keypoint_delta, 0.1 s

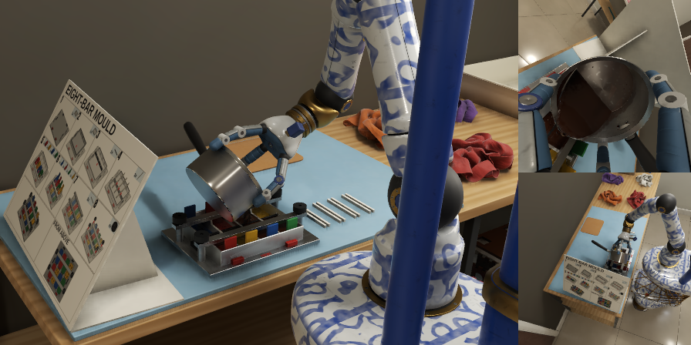R -26 547 1196, -74 46 -49, -67 -40 63, 127, tips 0 -72 147, 65 33 149, -62 31 148. Base. Camera 701, 2 41 91, 100 -4 0

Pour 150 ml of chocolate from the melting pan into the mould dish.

R502500492487490508509502490t499538502i480475503m527472500 B500500500
